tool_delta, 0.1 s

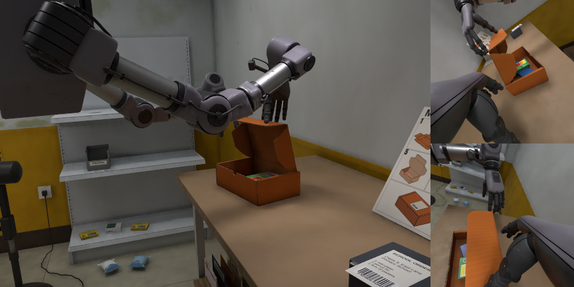R 152 165 1096, -19 97 -14, 14 17 98, 96, tips 15 -13 123, 26 106 124, 5 106 126, -16 106 122, -39 101 104. L 51 248 1317, 3 100 -4, -66 5 75, 96, tips 15 12 123, 26 -105 125, 5 -106 125, -16 -106 122, -40 -102 103. Base. Camera 387, -1 21 98, 100 5 0

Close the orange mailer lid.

R520485522491493501500t501500501i500500500m500500500r500501500l500502500 L496450507500500500500t500500500i500500500m500500500r500500500l500500500 B500500500
